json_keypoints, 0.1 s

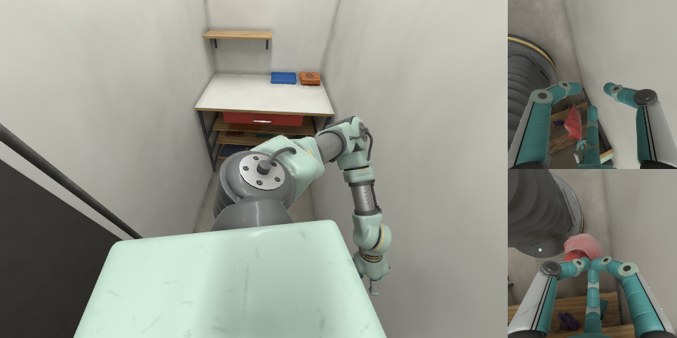R 253 -298 704, 12 31 -94, 66 -73 -16, 0, tips 0 -11 144, 6 3 142, -4 4 142. L 434 155 805, 27 -32 -91, 96 21 21, 40, tips 0 28 147, 24 -14 146, -24 -14 146. Base. Head 84 48. Camera 32 78 1503, 7 66 -74, 99 -11 0
{"right": {"points": [239.1, -334.9, 817.2, 246.9, -290.5, 705.5, 260.1, -305.2, 702.4], "thumb": [0.0, -11.4, 144.1], "index": [5.8, 2.6, 142.4], "middle": [-4.0, 4.3, 141.7]}, "left": {"points": [401.8, 193.9, 913.7, 463.0, 161.3, 811.2, 405.6, 148.8, 798.6], "thumb": [0.0, 28.2, 146.6], "index": [24.4, -13.8, 146.4], "middle": [-24.3, -13.9, 146.1]}, "base": [0.0, 0.0, 0.000], "head": [1.465, 0.839]}

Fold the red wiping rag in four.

{"right": {"points": [251.7, -337.1, 872.1, 253.6, -277.9, 766.1, 278.3, -304.6, 758.2], "thumb": [0.0, 9.6, 130.8], "index": [-17.9, -10.1, 123.0], "middle": [17.6, -10.7, 122.2]}, "left": {"points": [401.6, 193.8, 913.8, 462.9, 161.2, 811.4, 405.5, 148.7, 798.7], "index": [24.4, -14.5, 146.3], "middle": [-24.5, -13.8, 146.1]}, "base": [0.1, 0.1, 0.000], "head": [1.464, 0.840]}
